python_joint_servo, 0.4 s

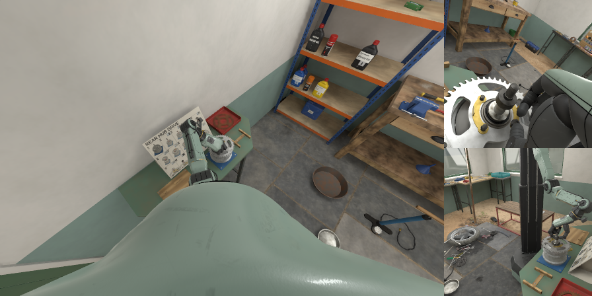R joints -15 29 60 -38 -108 125, 620 -6 144, 9 -13 -99, -41 -91 8, 6, tips 22 39 128, 24 74 131, 8 53 84, -13 49 75. Torso joints 827. Base. Head -3 58. Camera 100 -4 992, 53 -3 -85, -5 -100 0
arm.servo_j([-0.254, 0.500, 1.052, -0.664, -1.892, 2.184])
arm.gripper.move(0.006)
arm.move_thumb(0.022, 0.039, 0.128)
arm.move_index(0.024, 0.074, 0.131)
arm.move_middle(0.008, 0.053, 0.084)
arm.move_ring(-0.013, 0.049, 0.075)
torso.move(0.827)
base.move(0.000, 0.000, 0.000)
head.move(-0.055, 1.013)

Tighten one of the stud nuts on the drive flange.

arm.servo_j([-0.254, 0.241, 1.438, -0.731, -1.582, 1.634])
arm.gripper.move(0.005)
arm.move_thumb(0.023, 0.039, 0.128)
arm.move_index(0.023, 0.074, 0.130)
arm.move_middle(0.007, 0.052, 0.089)
arm.move_ring(-0.013, 0.048, 0.079)
